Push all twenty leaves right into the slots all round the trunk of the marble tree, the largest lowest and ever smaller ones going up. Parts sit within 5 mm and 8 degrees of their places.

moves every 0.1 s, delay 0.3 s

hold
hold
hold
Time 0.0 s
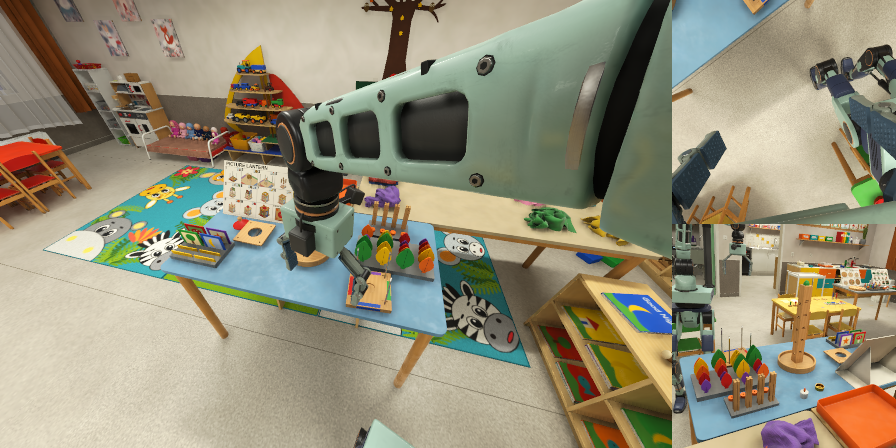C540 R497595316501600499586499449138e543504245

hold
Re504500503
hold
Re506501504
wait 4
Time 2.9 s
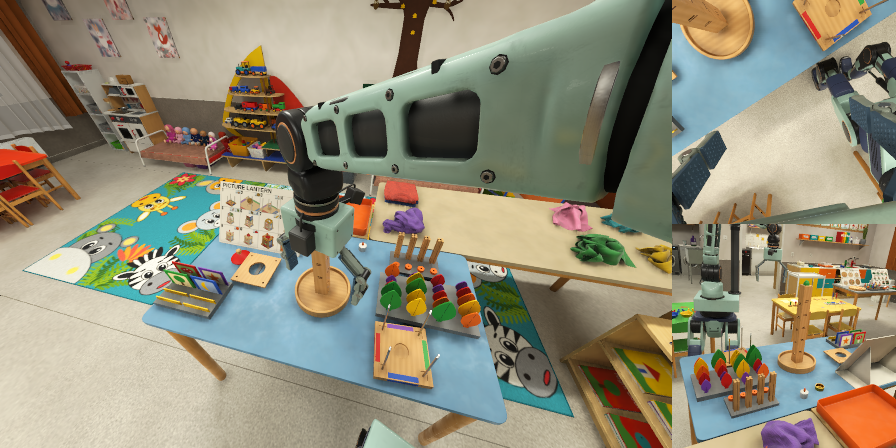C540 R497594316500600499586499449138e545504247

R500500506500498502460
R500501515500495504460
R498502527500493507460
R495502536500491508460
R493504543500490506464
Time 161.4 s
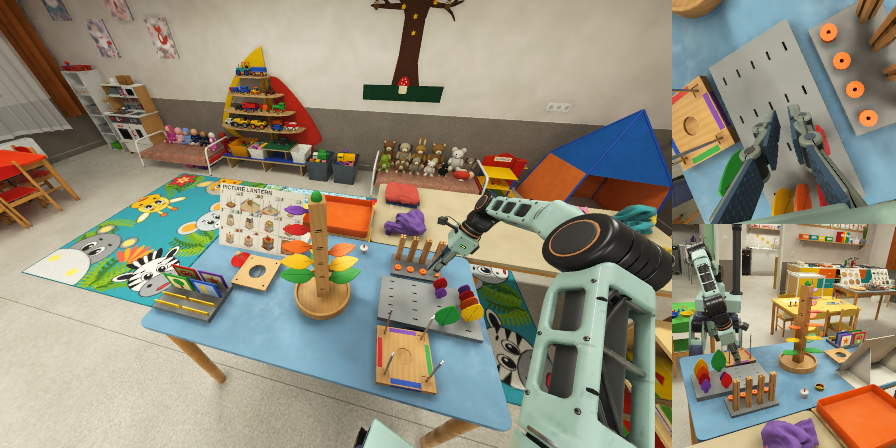C540 R593663377469595495535516592014e595559303

R520505501505493492500
R513503500504495495500
R505502500
hold
hold
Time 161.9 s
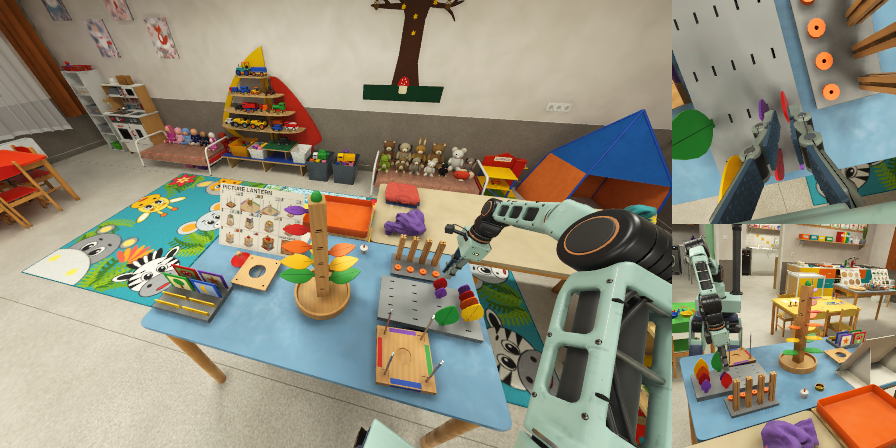C540 R606666377484599503521500598014e596555300

R500508500499501499500
R500518500
R498527501
R497530501
R496525501
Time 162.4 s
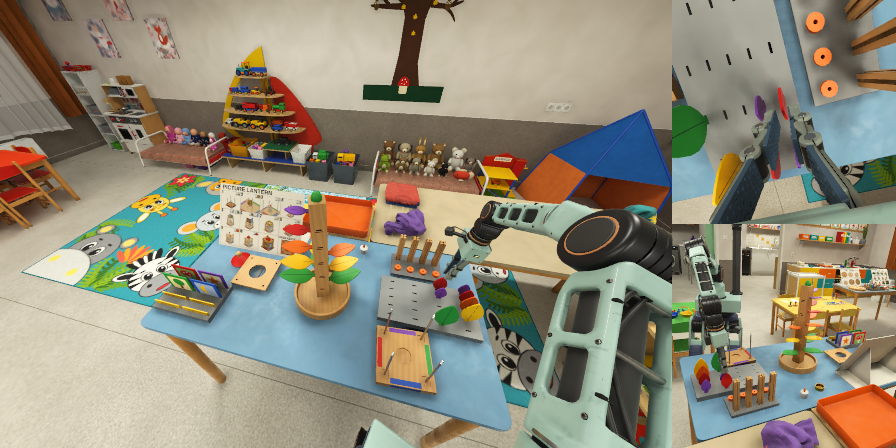C540 R606670377486599503522500598014e596557301

R497518501
R499509500
hold
hold
R500500500500500500486
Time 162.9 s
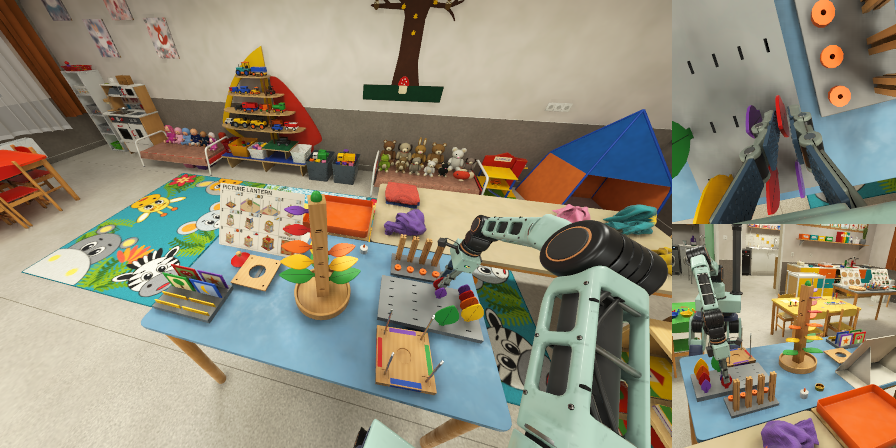C540 R604681378486599503522500598014e596563304

hold
hold
hold
hold
hold
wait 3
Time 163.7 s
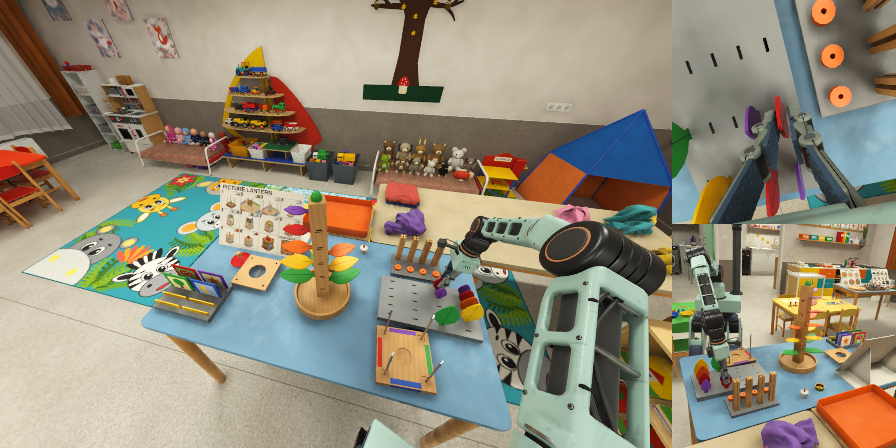C540 R604681378486599503522500598011e596563304

hold
R500498500
R500491500
R499482500
R494476500498502502500
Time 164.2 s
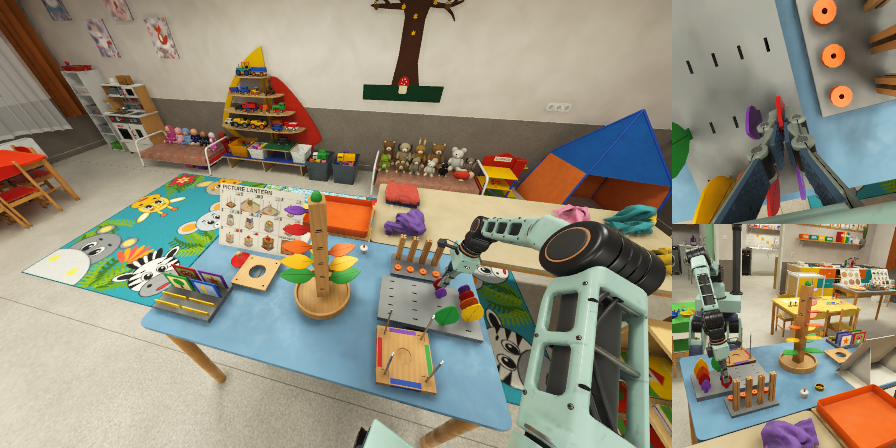C540 R604681378485599503522501598003e596563304

R487474498496505505500
R477474497493508508500
R470475495491510510500
R466476495490511512500
R466478496491511513500
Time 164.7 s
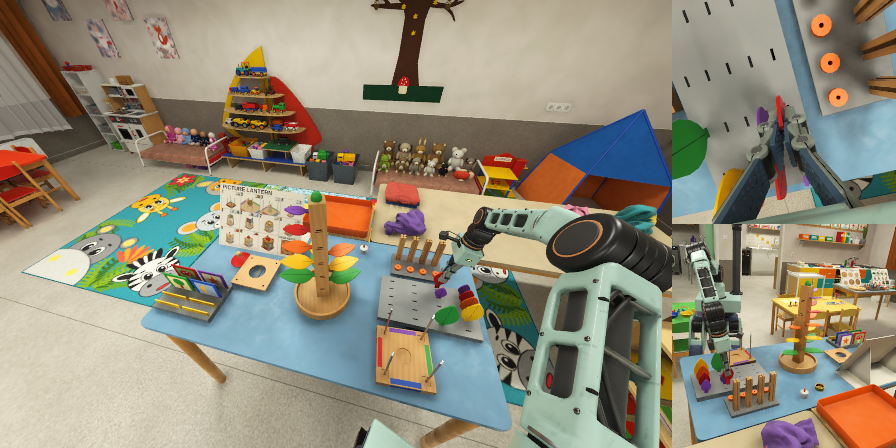C540 R601672377483598501525503597003e595558302

R467478496490511513500
R467478496490512513500
R467478497490512512500
R468478497490511512500
R468478498490511513500
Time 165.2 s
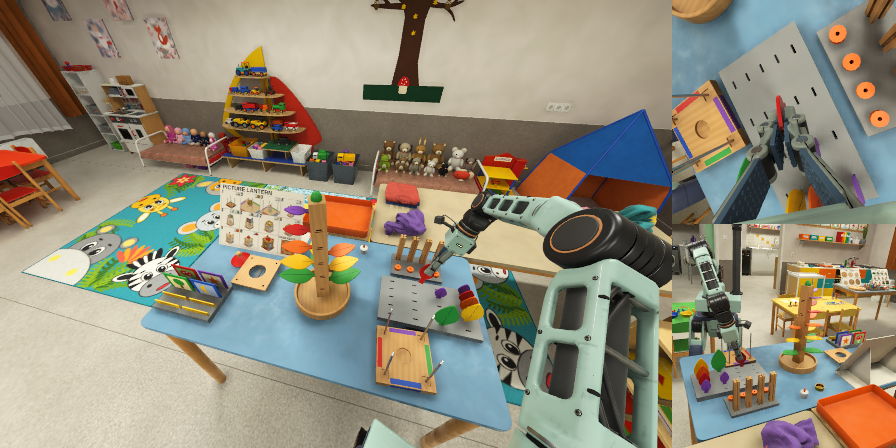C540 R582657375460591490543529585003e593557303

R469479498490511513500
R469478498489510513500
R469478499489510513500
R469478501489510513500
R471478501489510513500
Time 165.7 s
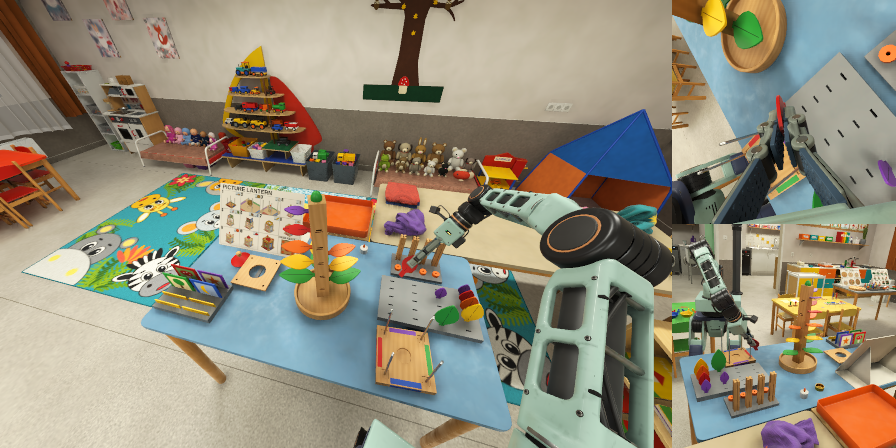C540 R565645373438577485551554567003e593558304

R471478502489510513500
R471479503489510513500
R471479504489510513500
R471479505489510513500
R470480507489510512500
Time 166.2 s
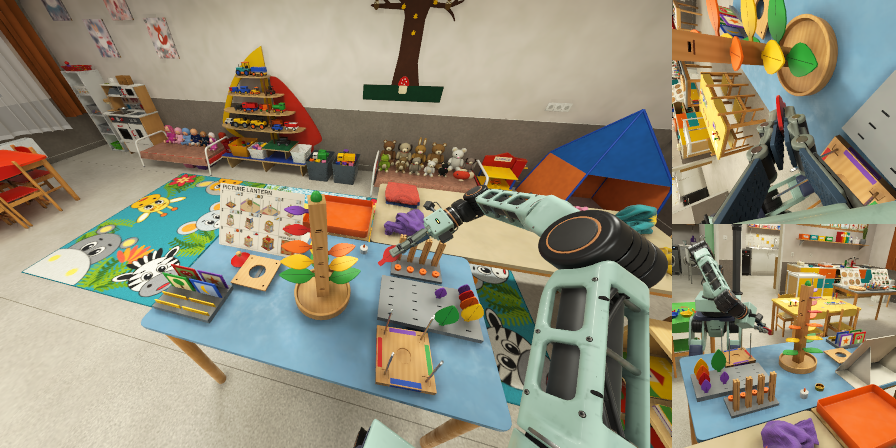C540 R548633374419557485546577544003e593559304

R470482509489510512500
R470484511489510512500
R472487512490510511500
R477489511492508510500
R484492507494506507500
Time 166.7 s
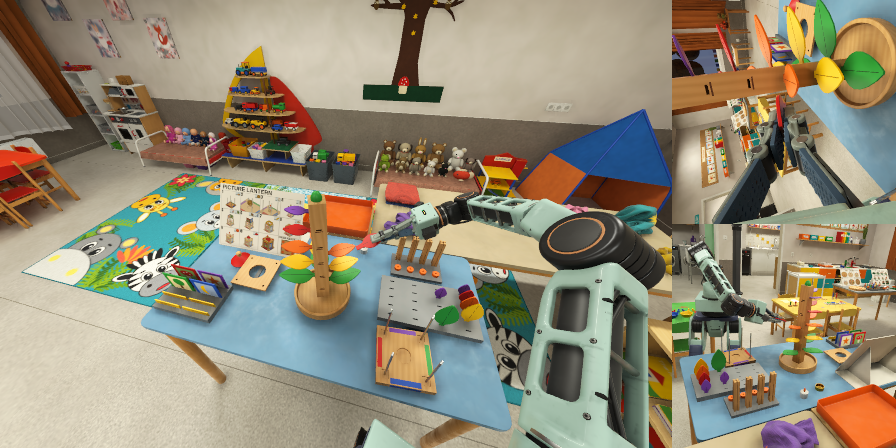C540 R533623377408537490534592520003e593560304

R492497504
R497499501499501501500
hold
hold
R495500498
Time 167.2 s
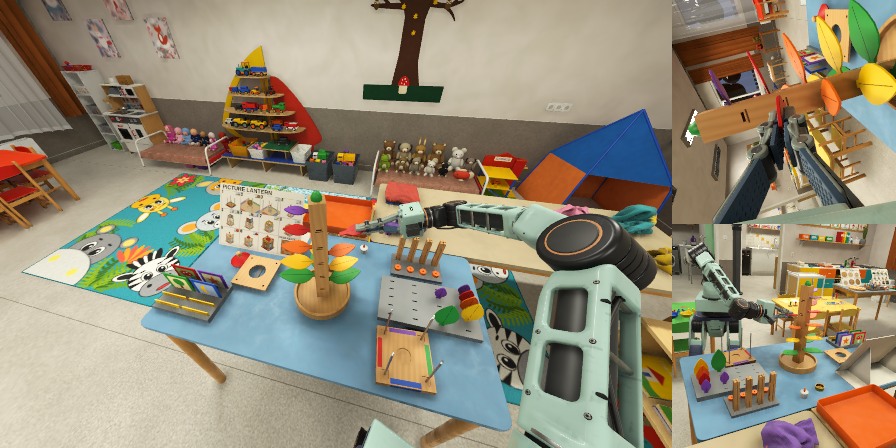C540 R523618382403522498522597504003e593561305

R489501496
R485502495
R484502495500499501500
R487502497
R490503498
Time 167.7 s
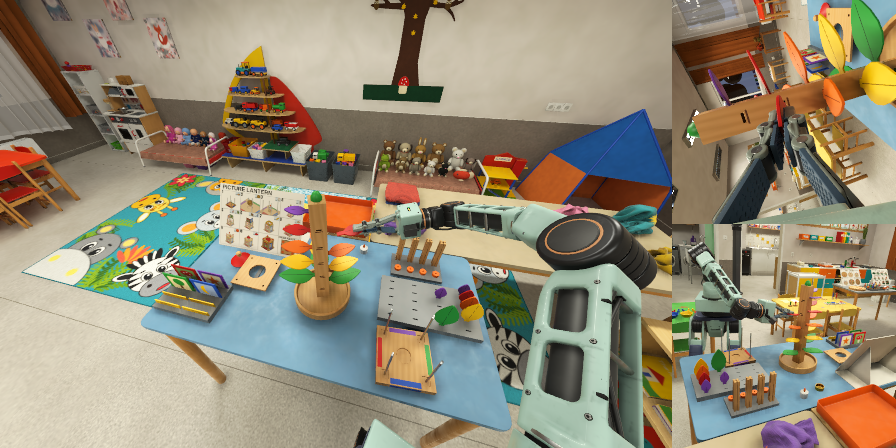C540 R520619381402522499522597503003e593560305

R491503498
R491502498
R492502499
R492502498
R493501498
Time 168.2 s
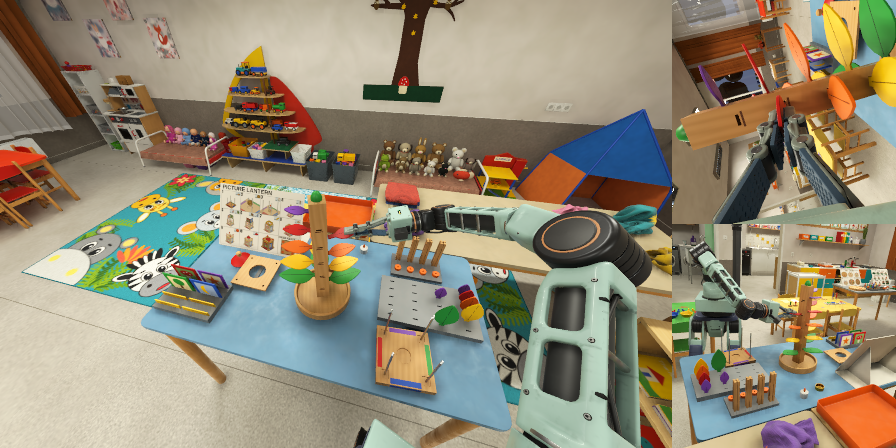C540 R513620379402521498521598504003e592560306

R495501499
hold
hold
hold
R500500500500500500514
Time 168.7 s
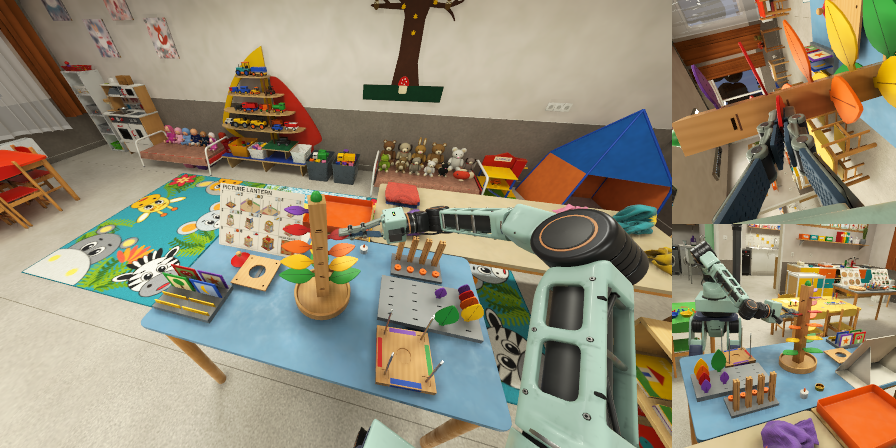C540 R509621378402521498521598504003e591560306

hold
hold
hold
R505499500
R515496500
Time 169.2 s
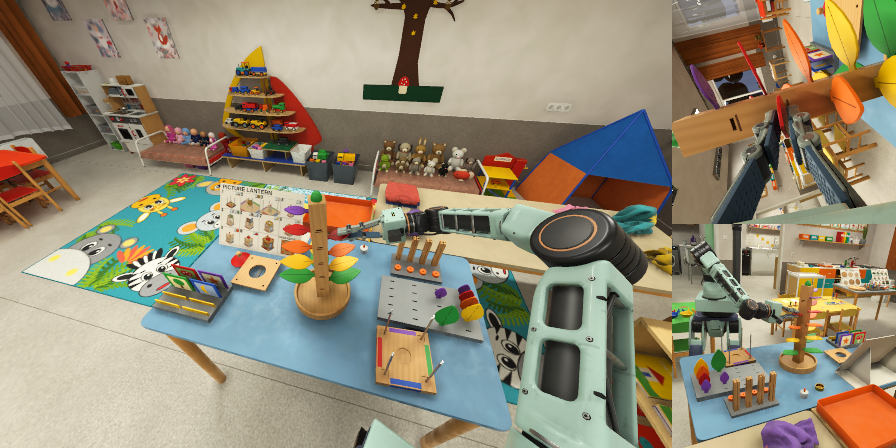C540 R509621378402521498521598504020e591560306

R525495500501500499500
R532496499502499498500
R534501498504497496500
R533510496507494492500
R529517494510492489500
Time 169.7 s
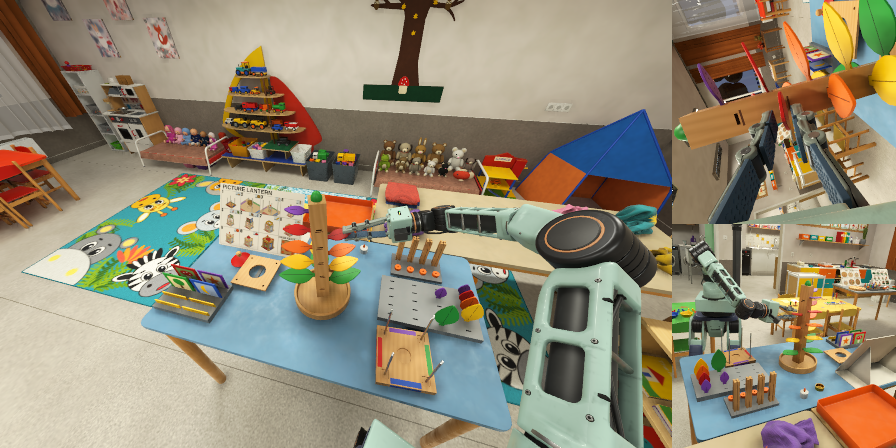C540 R515620378402522498522598504020e593559305

R527520494512492489500
R527521494512492489500
R528522494511491488500
R527521495511491487494
R526521495511491488500
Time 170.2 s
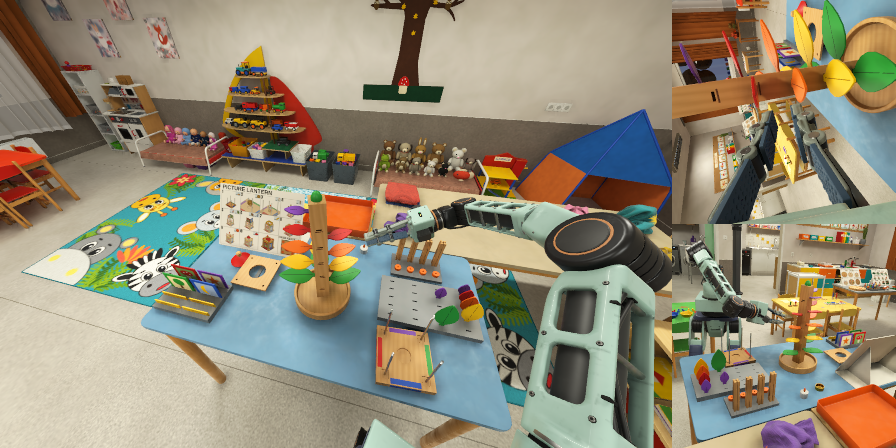C540 R532625376407536493534592521020e595559303

R528521495511491488500
R529521496510491488500
R528520496510491488500
R528521496510490488500
R529521496510490488500
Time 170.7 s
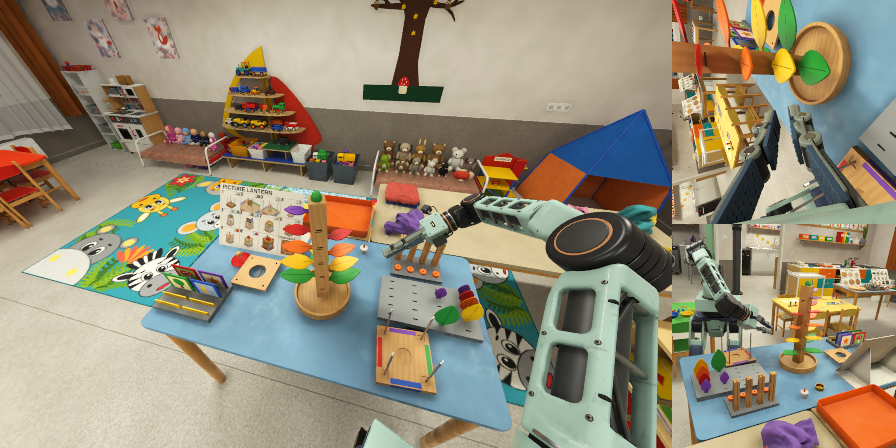C540 R549638373421560488547573549014e595558303

R529519497510490488500
R530519497510490487500
R531519497510490487500
R531519497509490488500
R531518497509490488500
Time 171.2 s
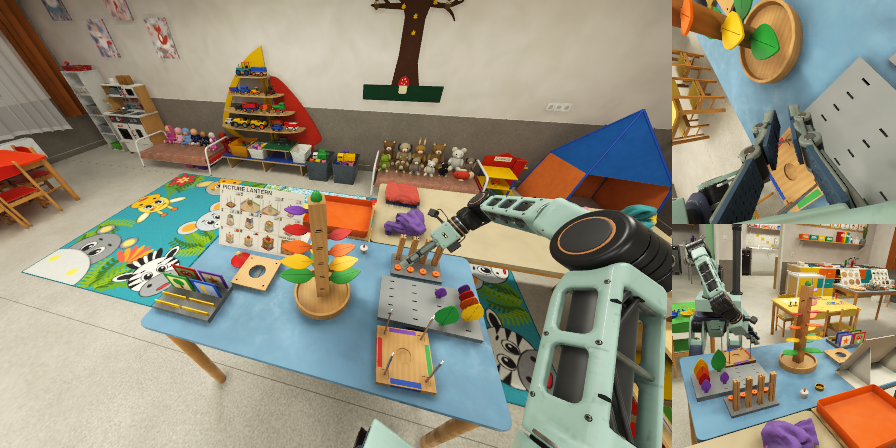C540 R564648371436575487550554568014e595557302

R532518497509489488500
R532518498509489488500
R532518498508489488500
R532517498508489488500
R532517498509489488500
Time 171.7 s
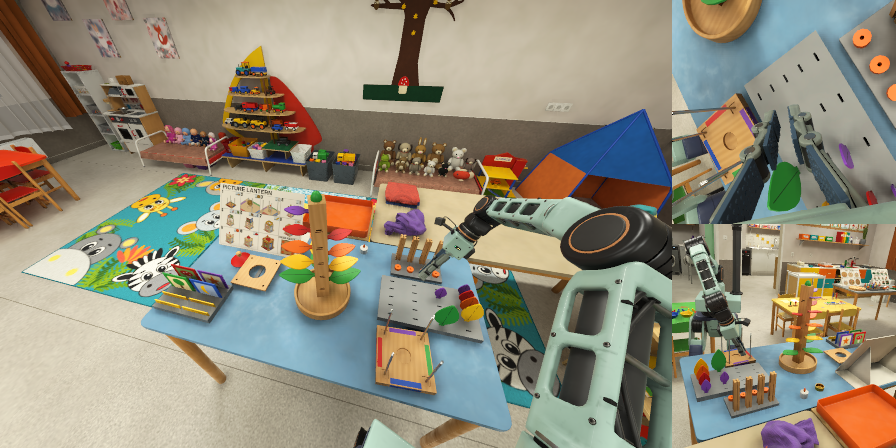C540 R583659370458591492542527587014e596553299

R532516498508489488500
R528513499507491489500
R521510500505493492500
R513507499503496495500
hold
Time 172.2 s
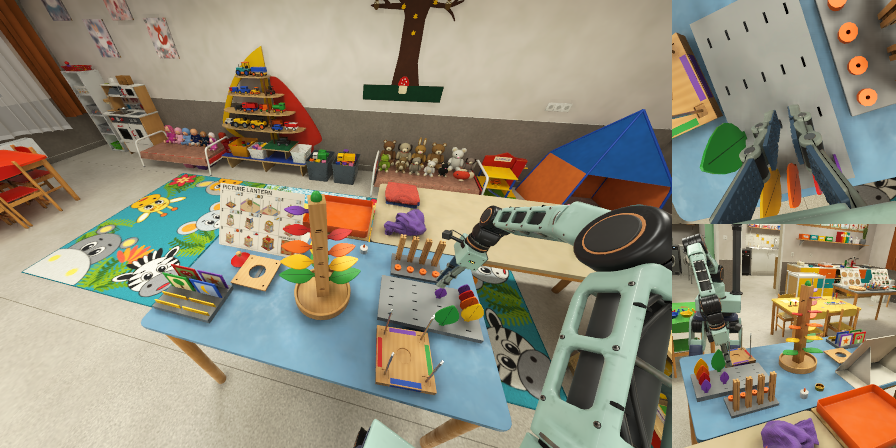C540 R598668369477597499528507596014e597552297

R501500500501500499500
hold
hold
R497507500
R494514500
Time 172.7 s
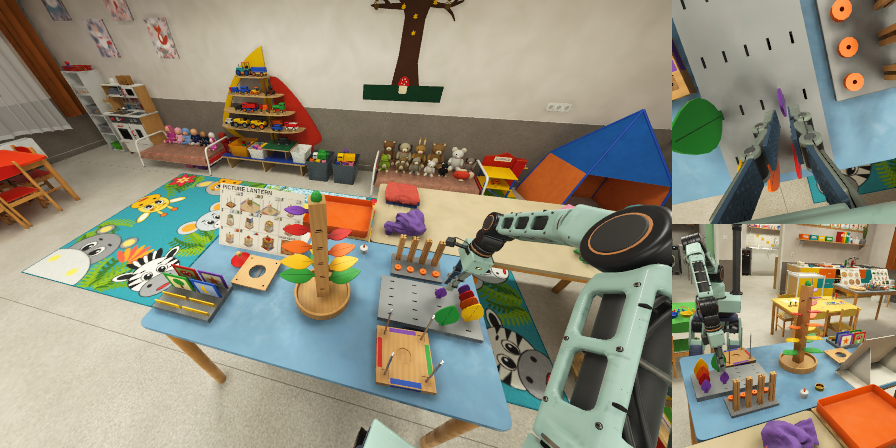C540 R605671369485599503521500598014e597551296

R494520501
R496522501
R498519500
R499514500
R499507500
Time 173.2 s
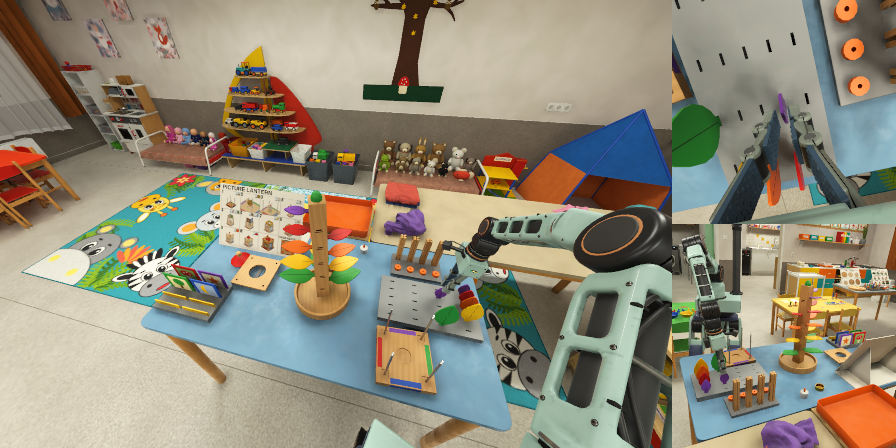C540 R603676369485599503521500598014e597553298

hold
R500500501
R500500500500500500486
R500500500
hold
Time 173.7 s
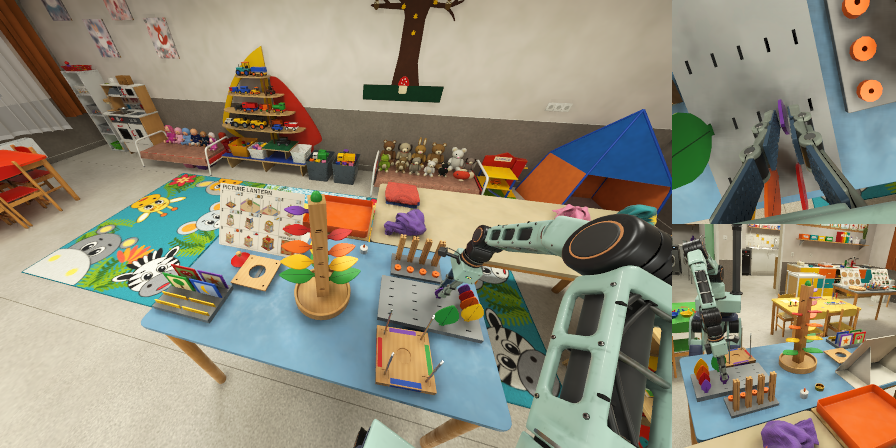C540 R602682369485599503521500598014e598557300

hold
hold
hold
R500499500
R500491500
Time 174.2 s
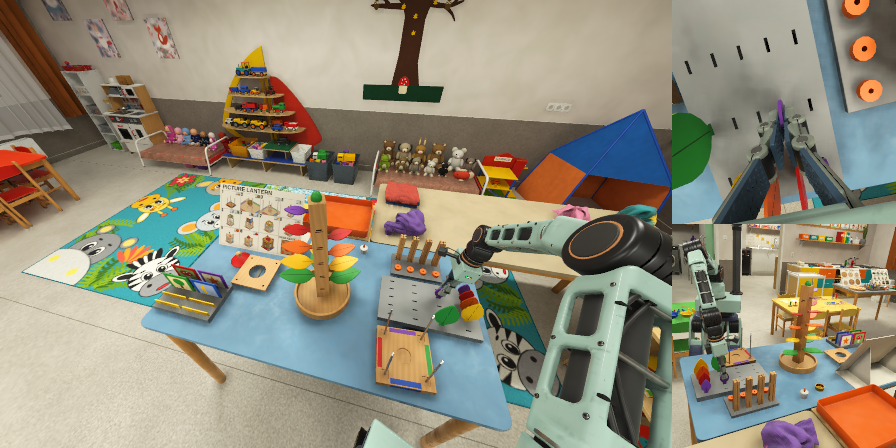C540 R602682369485599503521500598003e598557300

R499482500
R494475500498502502500
R487472500497505504500e492486497
R477470499494508508500
R469469498491510511500
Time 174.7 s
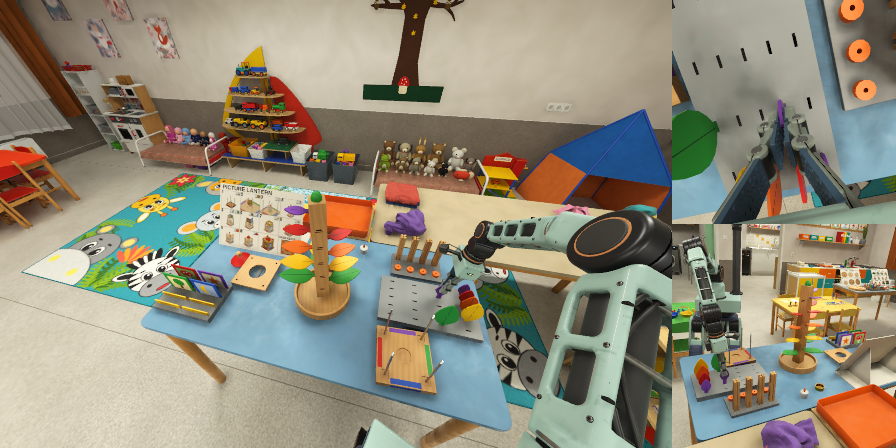C540 R601675369484599503523501597003e597553298

R467470499490511512500
R466471499490512513500
R467472499490512513500
R467472500490511513500
R467472500489511513500
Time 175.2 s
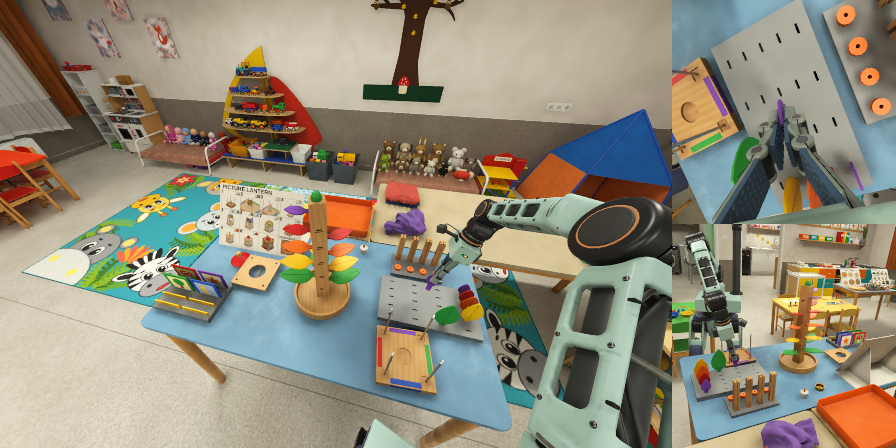C540 R587660368469595494537518591003e594549298

R468472500489511513500
R469473501490511512500
R468472501490511513500
R468471501490511513500
R470472502489510513500
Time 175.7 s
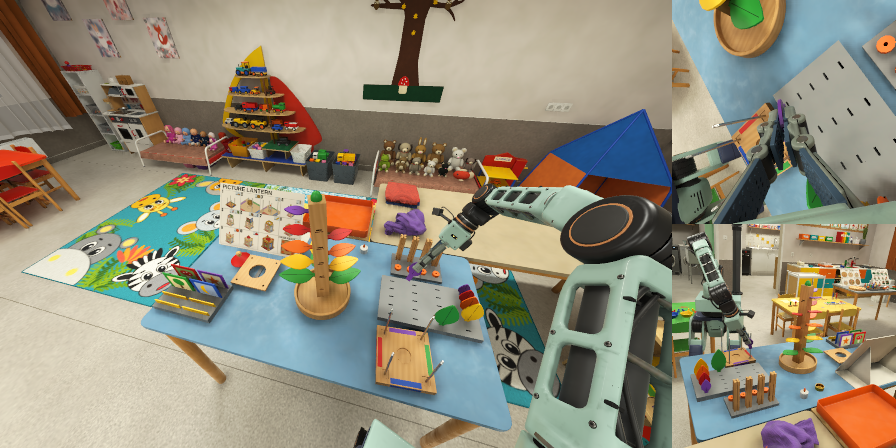C540 R568644368444582486549546573003e592549299

R470472503489510513500
R470472504489510513500
R471472504489510513500
R471472505489510513500
R471472506489510512500
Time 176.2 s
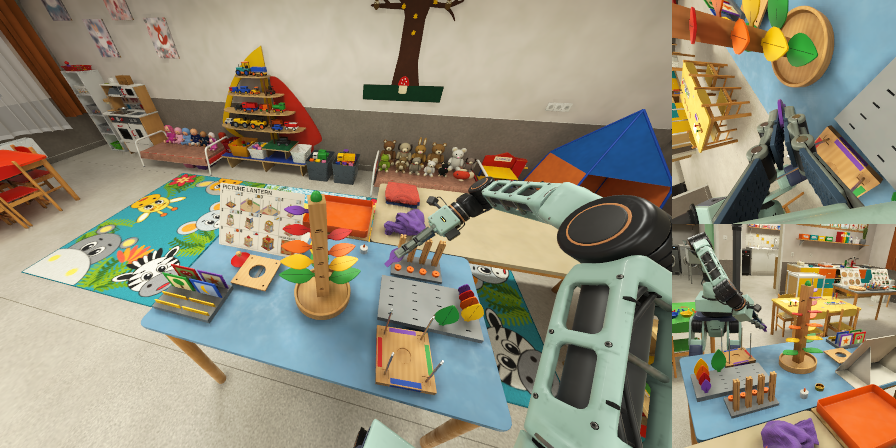C540 R551628370424563484549571551003e592550300

R471471507489510512500
R470472509489510513500
R470474512489510513500
R469474514489510513500
R470476514490509512500
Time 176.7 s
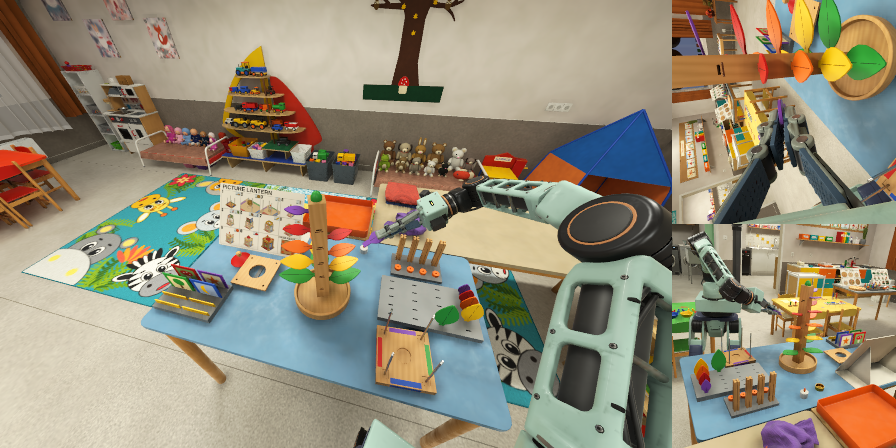C540 R535612373410542489538589526003e591549300

R476481512492507510500
R483487510494505507500
R491494505497503503500
hold
R500499500
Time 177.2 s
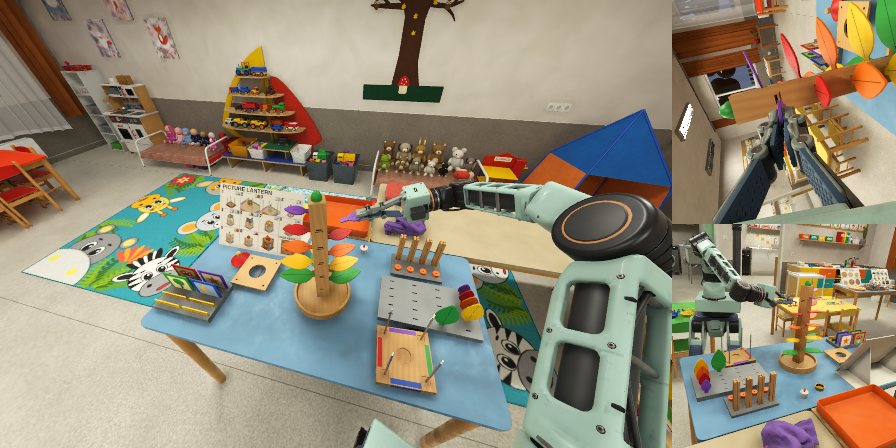C540 R521602380403524496523597506003e590550301

hold
R500500500
hold
R497500500
R493501499500501501500
R489502499
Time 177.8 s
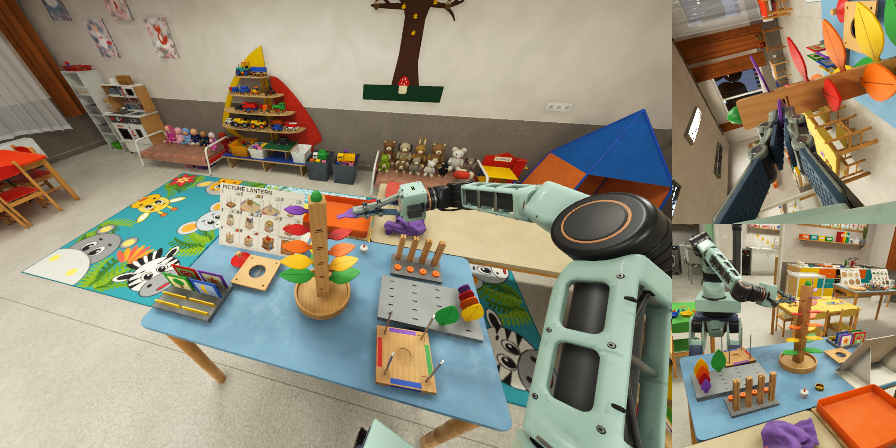C540 R520601380403522498522597504003e590550301

R487502499
R488502499
R490502498
R492502498
R492502499
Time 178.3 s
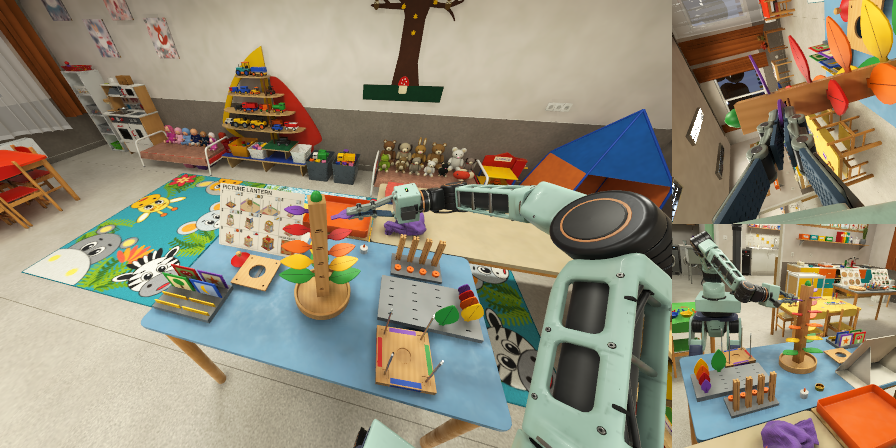C540 R515601380402521499521598504003e589549301

R492502499
R492502499
R493502499
R494501499
R496501499
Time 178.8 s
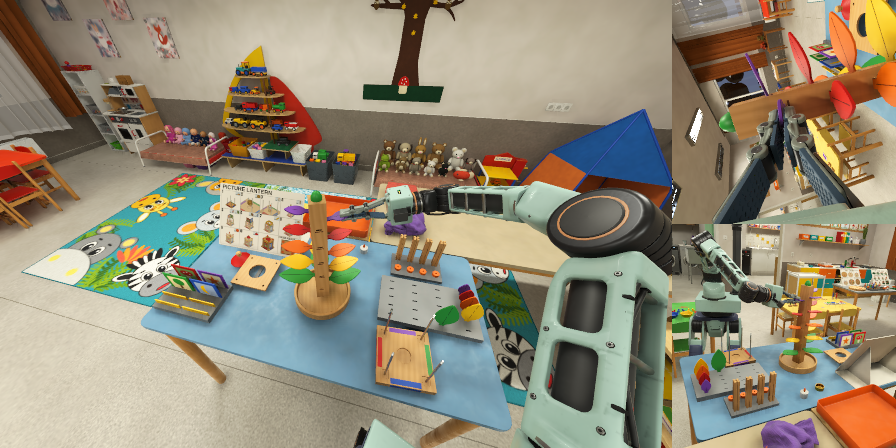C540 R510602379402521499521598504003e588548301

hold
hold
R499500500500500500514
hold
hold
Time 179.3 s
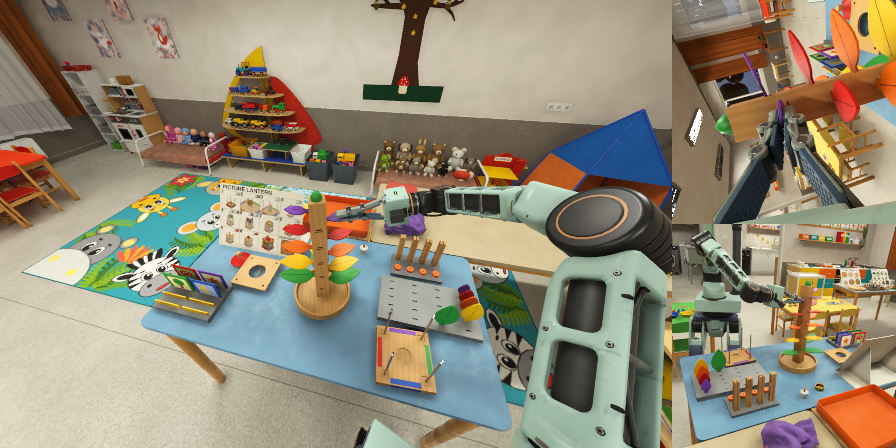C540 R508603379402521499521598504003e587548302

hold
hold
hold
R506499500
R515497500
R522495501499501499500
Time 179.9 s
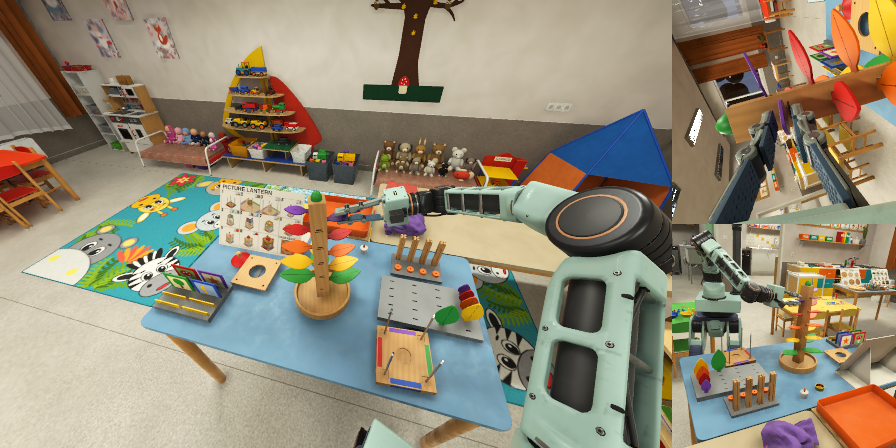C540 R508603379402521499521598504020e587548302

R522494502498502498500
R517493503496503495500
R510492505492505492500
R504491507490507489500
R501492507490509488500
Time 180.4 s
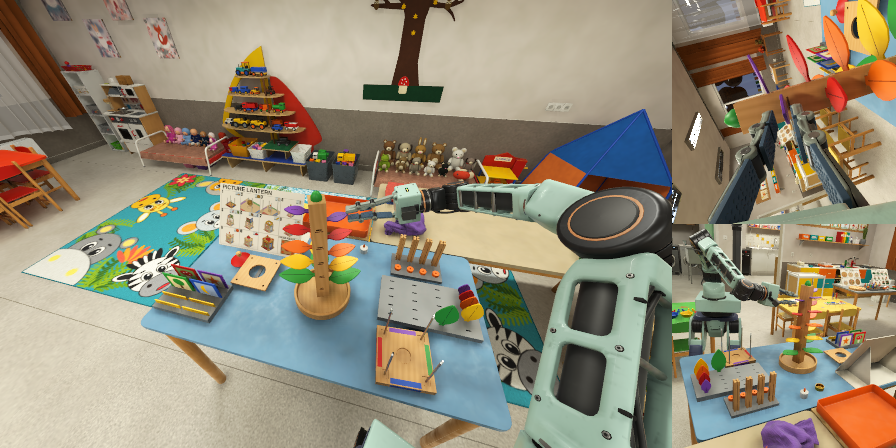C540 R517601379403524500524597501020e589547300

R499493507490509488500
R498493506489509488500
R496493505489509488500
R496493505490510488500
R496493504490510488500
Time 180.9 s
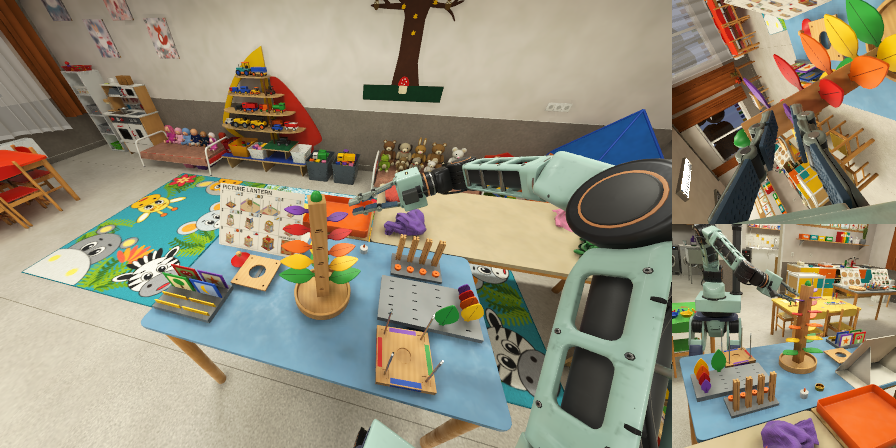C540 R518596383412546508543587477020e579534294

R496494504490510488500
R495494503491511488500
R494494501491511489500
R494495500491511489540
R494496501491511488540
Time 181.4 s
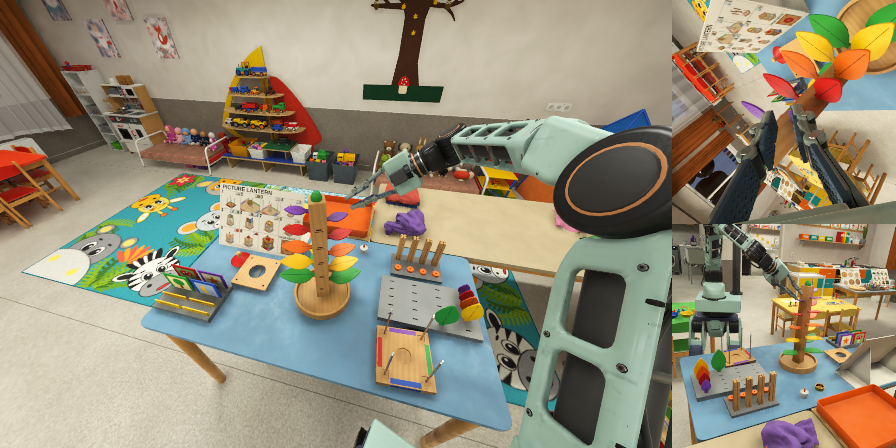C540 R516593385427567513554569452020e567525290

R493496500491511488540
R493497499491511489540
R493497499492512489539
R493497498492512489500
R492497496492512489500
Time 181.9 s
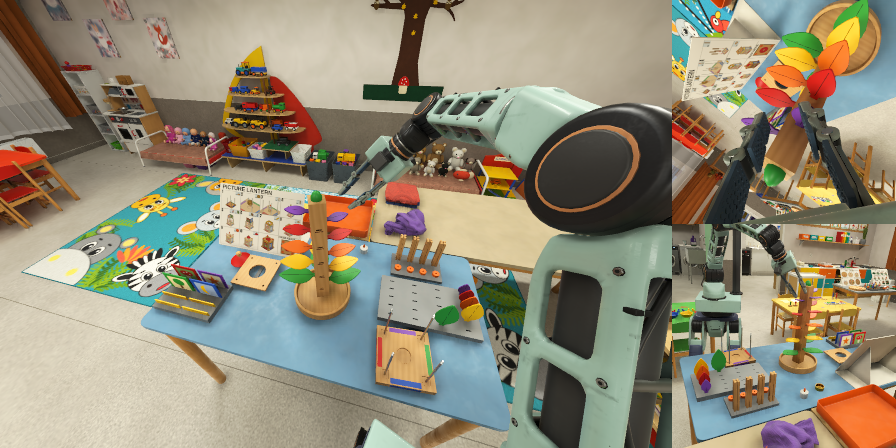C540 R513590386444582514555549432046e558522288

R492498496492512488500
R492499495492512488500
R491499495493512488500
R492499494493512489500
R492499493493513489500
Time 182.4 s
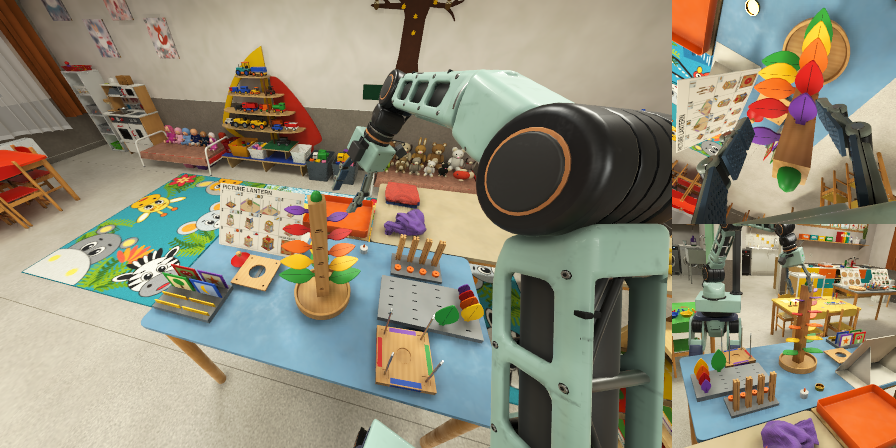C540 R509589384469594511544524414078e545522289

R492500492494513489500
R492500492494512488500
R493500492495510490500
R494501494496508493500
R497500496497505495500
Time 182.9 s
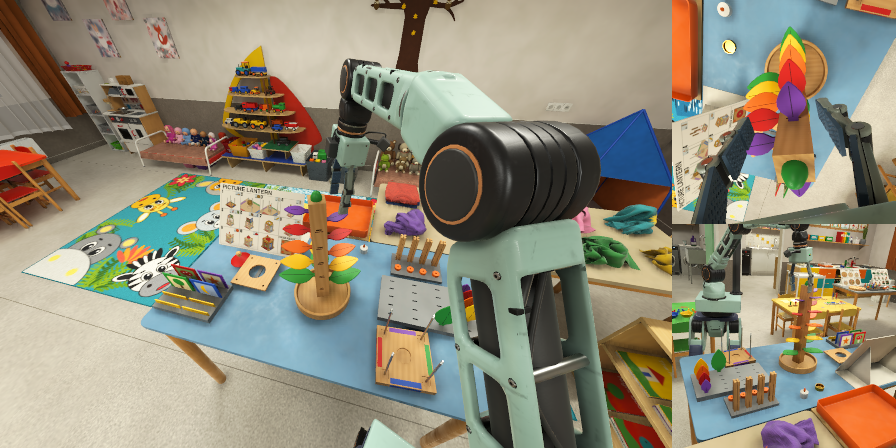C540 R505588380489599505527507404078e536524291

hold
hold
hold
hold
R500500500
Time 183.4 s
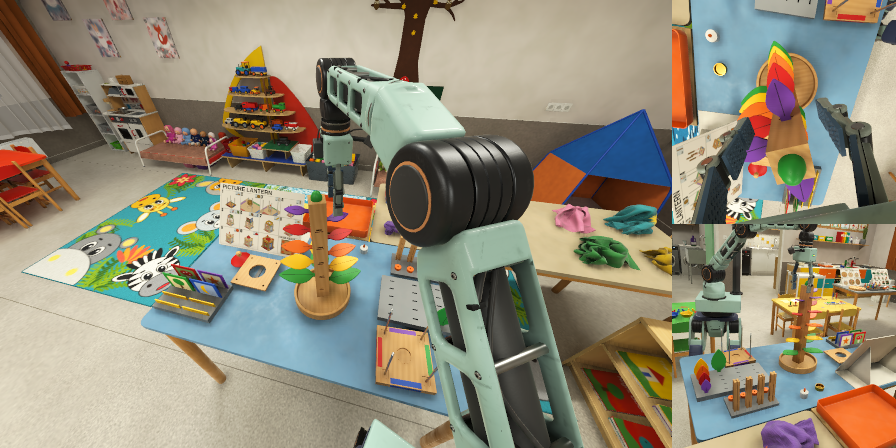C540 R503588378500600500518500402078e529528294

R497501500
R491503500500501500500
R482507500
R475509498
R475509497
R480507497
